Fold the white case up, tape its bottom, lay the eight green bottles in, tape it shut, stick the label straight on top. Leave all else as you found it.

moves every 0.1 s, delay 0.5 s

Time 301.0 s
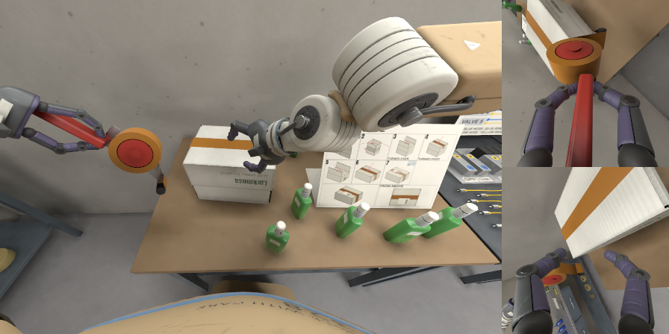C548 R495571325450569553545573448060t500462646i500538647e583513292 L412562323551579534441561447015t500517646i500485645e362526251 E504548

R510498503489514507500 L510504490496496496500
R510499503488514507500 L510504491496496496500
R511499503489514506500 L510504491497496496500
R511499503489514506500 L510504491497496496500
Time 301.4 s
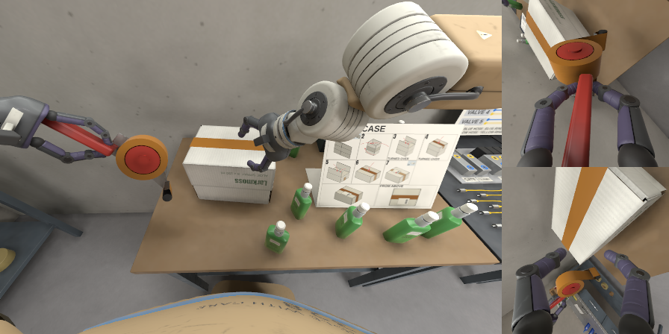C548 R499571327453572551524566428060t500462646i500538647e585514292 L416565320552579532446559440015t500516646i500485646e361528250 E504548

R510499503489514507500 L509504491496496496500
R510499504489515507500 L509504492496497496500
R510500504489515507500 L509503492497497496500
R510500503489515507500 L508503492497496496500
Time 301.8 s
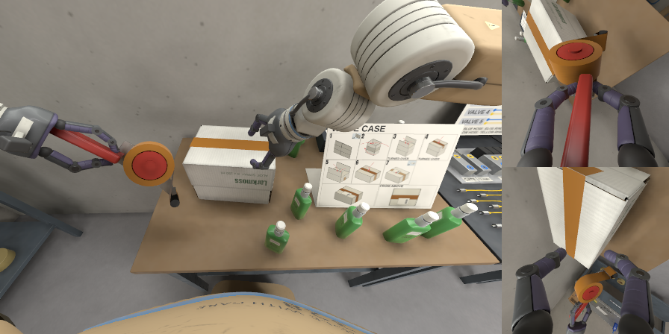C548 R503571329456576548502554416060t500462646i500538647e588515292 L420568316554579531452558434015t500516646i500485646e360530249 E504548

R510500503490515506500 L508503493496496496500
R510500503490515506500 L508504493496496496500
R510500503490516506500 L508504493497496496500
R510500504490516506500e501500500 L508504492497496496500
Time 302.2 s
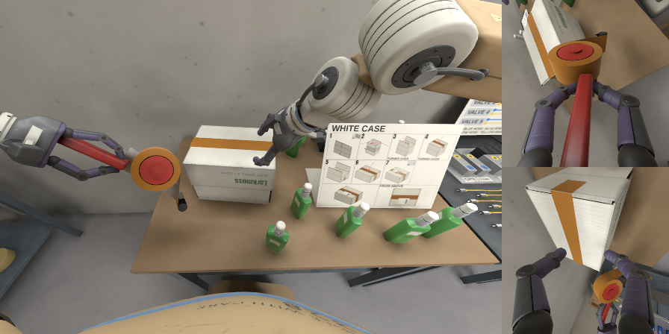C548 R507571331458579544478538410060t500462646i500538647e589516292 L423571314555578529459556428015t500516646i500485646e360532247 E504548

R509500503490515506500e501493498 L509505492497496496500
R509500503490515506500e502493497 L509505492496497496500
R510500503490516506500 L509505492496497496500
R510501503490516506500 L508505492497496496500
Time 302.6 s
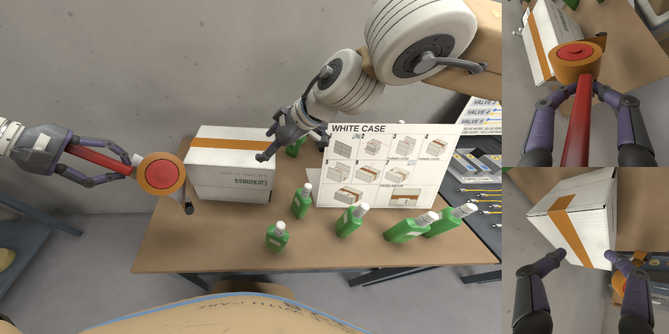C548 R511572333460582541455522413060t500462646i500538647e591517292 L426573311557577528466554423015t500516646i500485646e359534246 E504548

R509501504490516506500e500497499 L508505493497496496500
R508502503490516506500e500496499 L508505493497496496500
R508501503490516506500e499498500 L508505493497496495500
R509501503490516505500 L509506493497496495500
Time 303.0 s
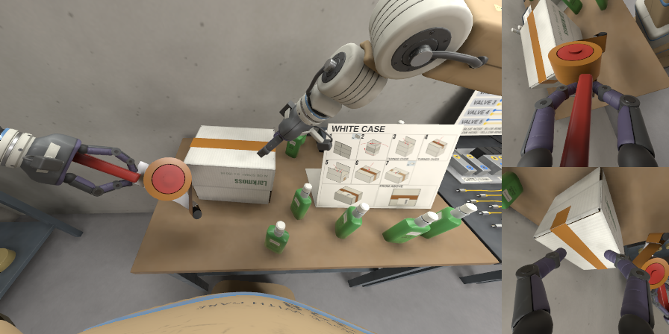C548 R514573335462584538436505424060t500462646i500538647e592515291 L430576309559576527472551418015t500516646i500485646e359536245 E504548

R509501503490516505500 L508506493497497496500
R509502503491516505500 L508506493496497496500
R508502503491516505500e499499500 L508505493496496496500
R508502503490516505500e499496499 L508505494497496496500
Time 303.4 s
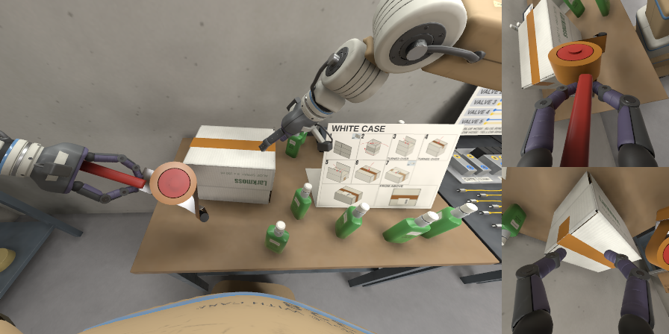C548 R518574337463586534420488442060t500462646i500538647e592515291 L433580306561574527480548414015t500516646i500485646e359538243 E504548

R507501503490516505500 L507506494497496496500
R508502503491517505500 L507506494496496496500
R507503503491516505500 L508506494497496496500
R507503503491516505500 L508506493497496496500
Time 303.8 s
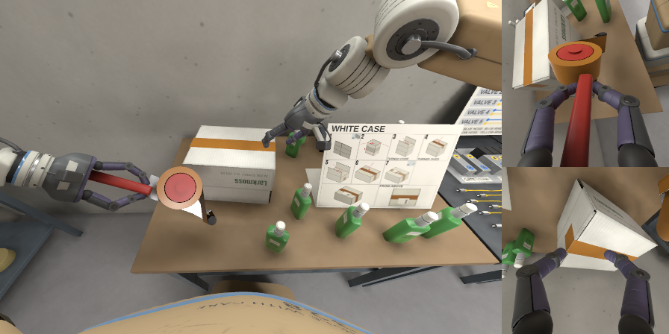C548 R521575339464588530410475464060t500462646i500538647e593516291 L436584304564573526487543411015t500516646i500485646e359540242 E504548

R507503503490517505500e496499501 L508506494497496495500
R507503502491516504500e497497500 L507505495497497496500
R505501501495510503500e498498500 L504503496498498497500
hold
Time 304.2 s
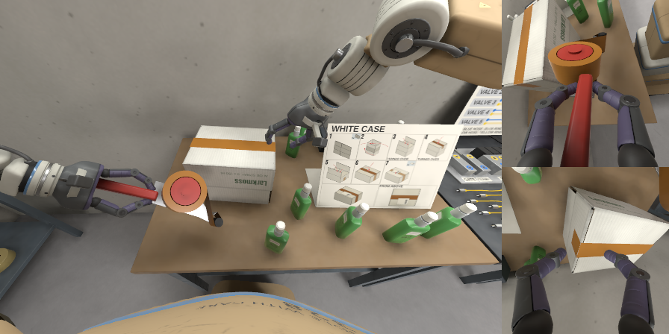C548 R523577340464590526407465490060t500462646i500538647e593516291 L439587302565571526494539408015t500516646i500485646e359541241 E504548

R501499498500500500500
R501498498
R501499499500501500500 L501498498
R503501500496507502500 L504501497499499498500
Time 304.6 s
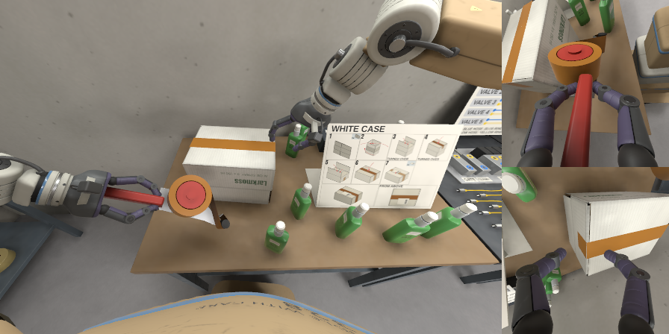C548 R526578342464590523409460514060t500462646i500538647e592516291 L442590301567569526500535406015t500516646i500485646e359542240 E504548

R505503502493513503500 L506505495497497497500
R506503503491516504500 L507507495497496496500
R506504502490516504500 L507507495497496496500
R506504502490517504500e496500501 L507507495497496496500
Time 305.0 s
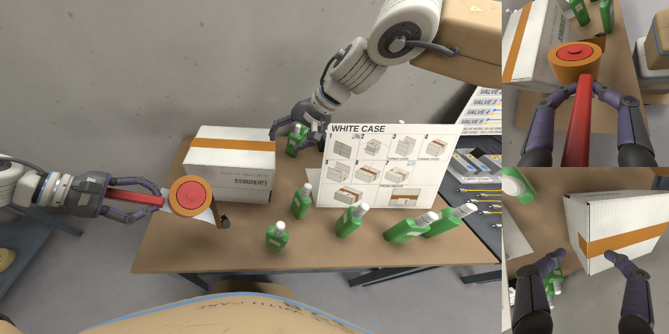C548 R526578342464591523410460515060t500462646i500538647e592516291 L441590301568569526501535406015t500516646i500485646e359543240 E504548

R505504502491517504500e496499501 L507506495497496496500
R506504502491517504500 L507507495496496496500
R505505502491516504500 L507507495496497496500
R505505503491517504500 L507507496497497496500
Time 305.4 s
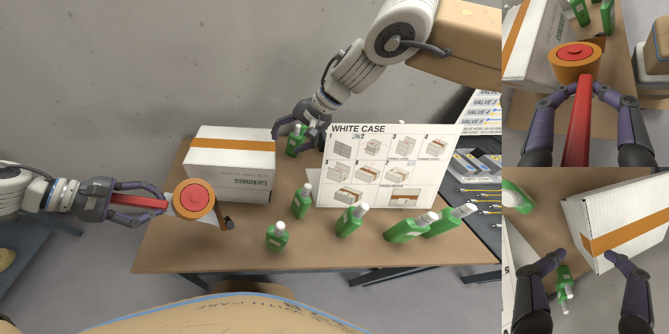C548 R528580343464591519417459539060t500462646i500538647e591518292 L444594299569567526507530405015t500516646i500485646e359543240 E504548

R504505502490517504500e495503502 L506507496497496496500
R504505502490517504500e493500502 L506507495497496496500
R504505502491516503500 L507507495497496496500
R504506502491516503500 L507507496496497496500
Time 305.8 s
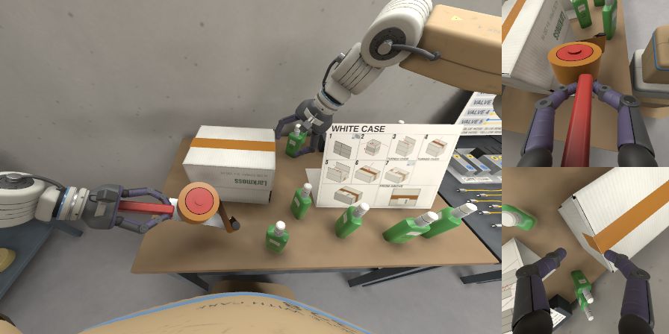C548 R529583345463591515432462562060t500462646i500538647e590519293 L447598298571566526513524404015t500516646i500485646e359543240 E504548

R504506502491516503500 L506508496496497496500
R504506502490517503500 L506508496497496496500
R503506501490517503500 L507507496497496496500
R502506501491517503500e494503502 L507508496497496496500
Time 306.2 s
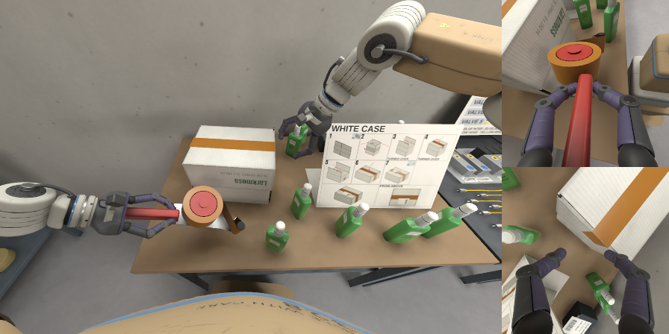C548 R530585346461591511452469582060t500462646i500538647e589520293 L449602296572564526519518404015t500516646i500485646e359543241 E504548

R502507501491516503500e494503502 L506508496497497496500
R503507501490517503500e492504504 L506508496496497496500e503501510
R502507501490517503500 L506508496496496496500e503503509
R502506501492513502500 L506509496496496496500e503505509
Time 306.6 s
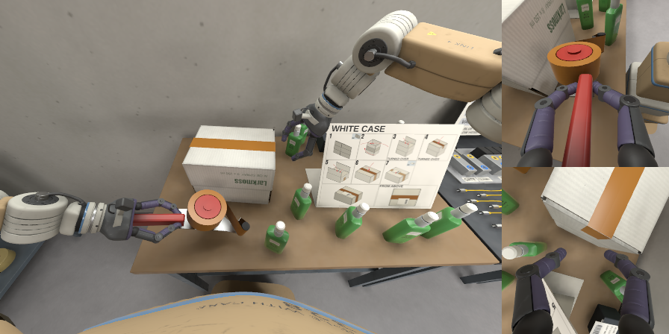C548 R531588348459591508475481595060t500462646i500538647e587523295 L452606295574562527525511404015t500516646i500485646e359542244 E504548

R501504500494510502500 L506509497497496496500e503505508
R501502499497506501500 L504516497e504508510
R501499498 L502522498e504510512
L501527498e506514514
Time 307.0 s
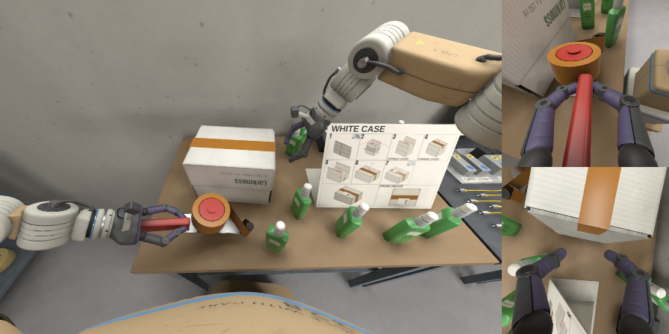C548 R532592349457590505499494600060t500462646i500538647e585525295 L454610294575560526531504405015t500516646i500485646e360542248 E504548

L500526499e505514512
L499521498e504512508
L498514498
L498511497
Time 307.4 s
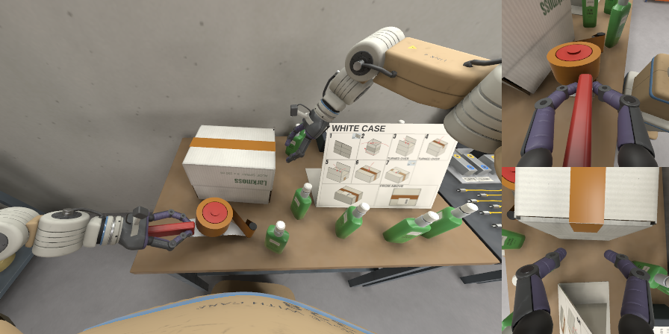C548 R532593349456590504509500600060t500462646i500538647e583526296 L456618294576559527534499406015t500516646i500485646e361545253 E504548

L498510497
L498509498
L499507498501500501500
Lt500467480i500544469
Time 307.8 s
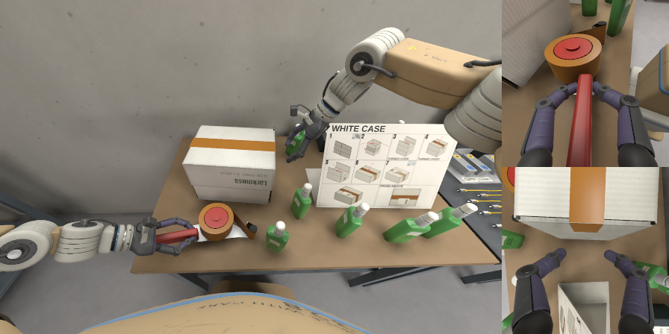C548 R532593349456590504508500600060t500462646i500538647e584526296 L455628294577558527534500406015t500516646i500485646e363550256 E504548

L500500499500500502500
hold
L501498499
hold
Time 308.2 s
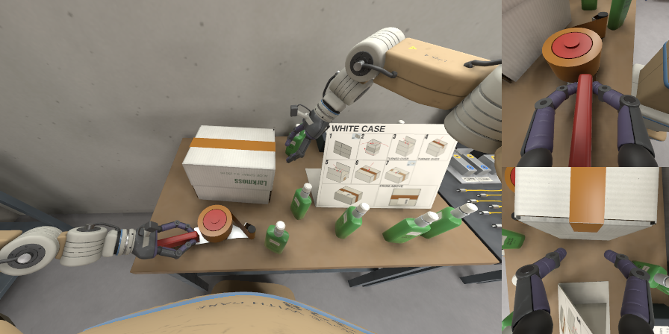C548 R532593349456590504508500600060t500462646i500538647e583526296 L454632293577558527534500406015t500516646i500485646e363552257 E504548

hold
R501499497
hold
R501499497
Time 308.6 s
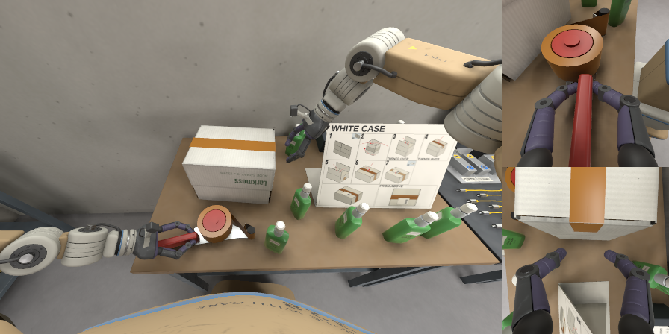C548 R532593349456590504508500600060t500462646i500538647e583526296 L454632293576559527534500406015t500516646i500485646e363552258 E504548

hold
hold
L501499500500500500500t500474487i500535480
Lt500491496i500513495
L501498499t500501500i500499500
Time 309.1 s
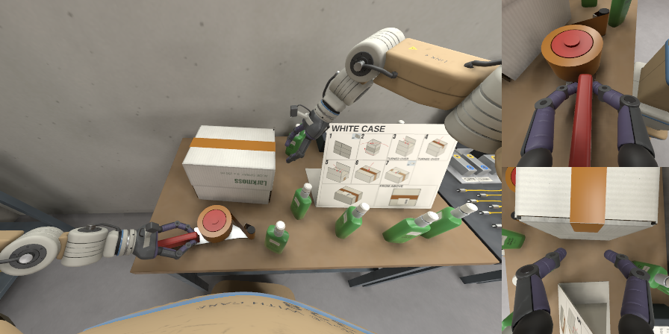C548 R532593349456590504508500600060t500462646i500538647e584526296 L454632293576559527534500406015t500516646i500485646e363552258 E504548

Lt500503500i500498500
Lt500505500i500496500
Lt500517500i500484500
Lt500520500i500478500
Lt500515500i500484500
Lt500506500
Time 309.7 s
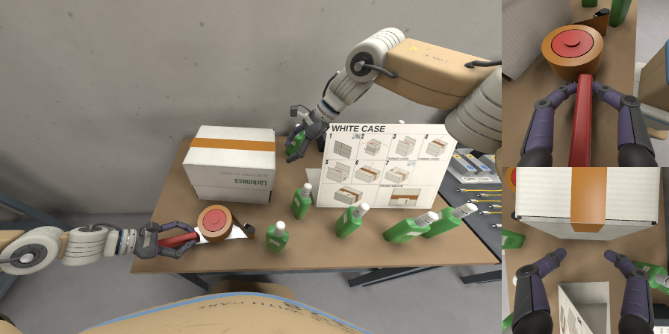C548 R532593349456590504508500600060t500462646i500538647e584526296 L454632293576559527534500406019t500518646i500482646e364552258 E504548

hold
hold
hold
L501498499
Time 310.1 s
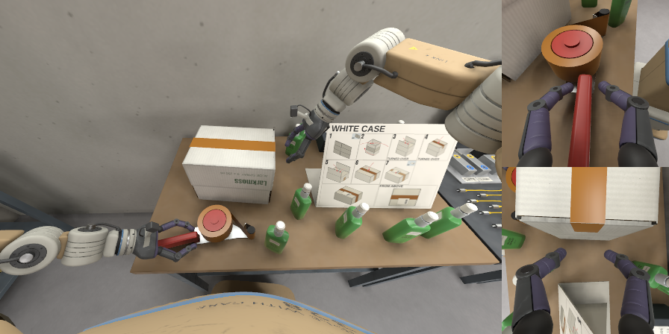C548 R532593349456590504508500600060t500462646i500538647e584526296 L454632293576559527534500406053t500536646i500466647e363552258 E504548

L501497499
L501496499
L501493499
L501488499
L501479499
L501470499
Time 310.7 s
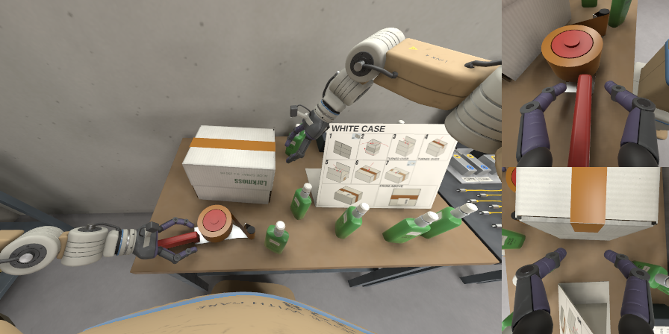C548 R532593349456590504508500600060t500462646i500538647e584526296 L454632293576559527534500406060t500539646i500462646e363552258 E504548

L501463499
L499460502
L490464518
L481470536
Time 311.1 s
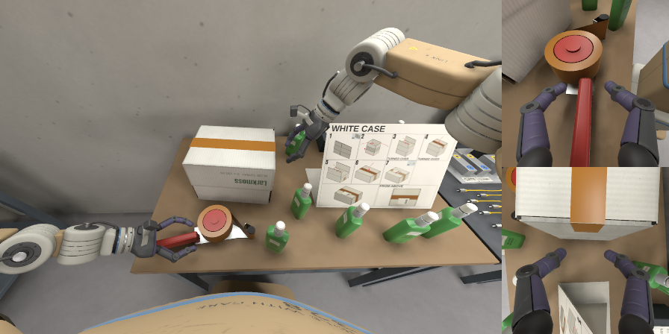C548 R532593349456590504508500600060t500462646i500538647e584526296 L454627293576559527534500406060t500539646i500462646e362549255 E504548

L478474547
L480475551499502500500
L484477553498510502500
L488478555496519503500e522489563
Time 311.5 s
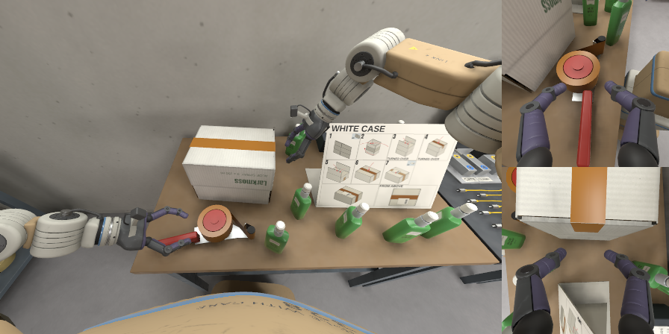C548 R532593349456590504508500600060t500462646i500538647e584526296 L453612297576559528534501406060t500539646i500462646e360543248 E504548

L493481556496521504500
L495483558497520504500
L498487555499515502500
L499488555502511500500e565485562
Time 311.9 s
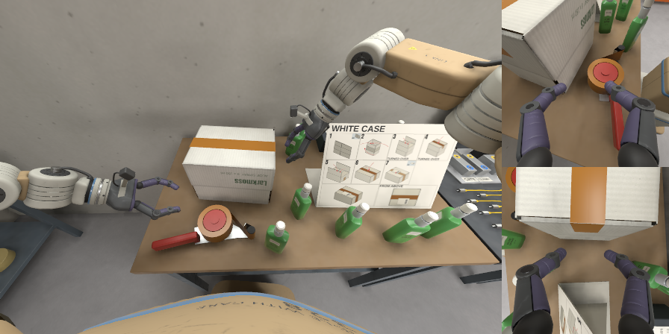C548 R532593349456590504508500600060t500462646i500538647e584526296 L444602318577560522528499404060t500539646i500462646e362541256 E504548

L499491549504508500500e564491550
L499494538505506500500
L499497521504504500500
hold
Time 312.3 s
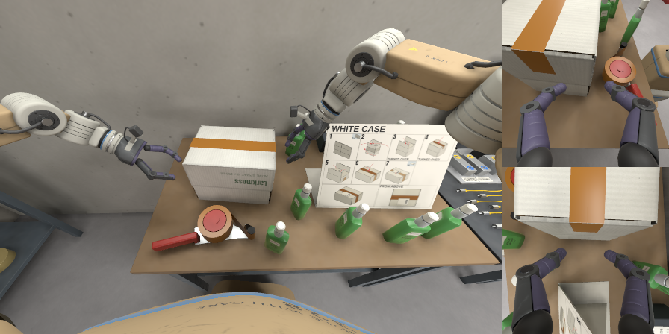C548 R532593349456590504508500600060t500462646i500538647e584526295 L440596340578562497501494400060t500539646i500462646e378535284 E504548

hold
hold
L501499498
hold
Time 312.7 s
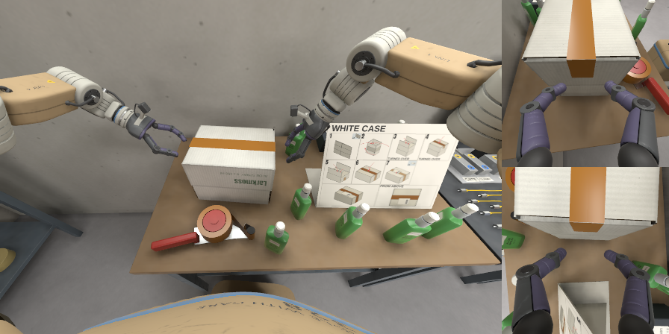C548 R532593349456590504508500600060t500462646i500538647e584526295 L439592357579561493492499400060t500539646i500462646e399533299 E504548

R500505498 L504504497
R496518498 L508518495
R492528499500499500500 L511528494
R490529499 L512529495501499500500
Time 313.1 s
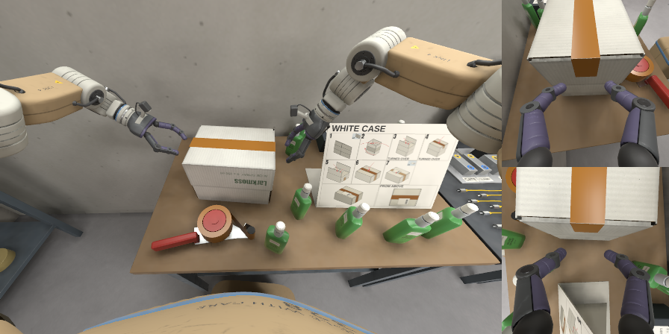C548 R532593349456590504508500600060t500462646i500538647e584526295 L439593357579562493492499400060t500539646i500462646e400533300 E504548

R489523499 L513523496
R488516498 L513515496
R489509498 L514509496
R491503499 L511502497500500500500
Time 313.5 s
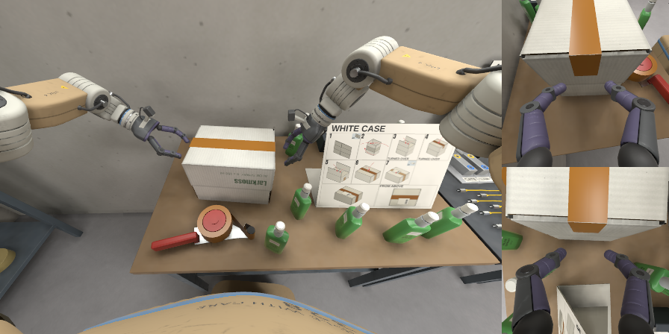C548 R530600349456590503508500600060t500462646i500538647e582530296 L442600356578562493491499400060t500539646i500462646e400537300 E504548

R493500498 L509499497
R496499498 L507498497
R496496497500500503500 L507495497
R496489497501500507500 L507489497500500499500
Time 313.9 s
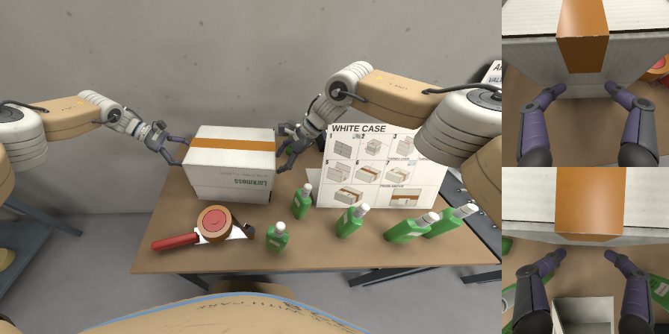C548 R525607349456590503507500600060t500462646i500538647e578535297 L447608356579562494492500400060t500539646i500462646e401542300 E504548

R497480496501500513500 L507479497500500497500i500500501
R497470493501500518500 L507469494500500495500
R497465491502500520500 L506463492500500495500
R496468491502499517500 L506467491500500495500
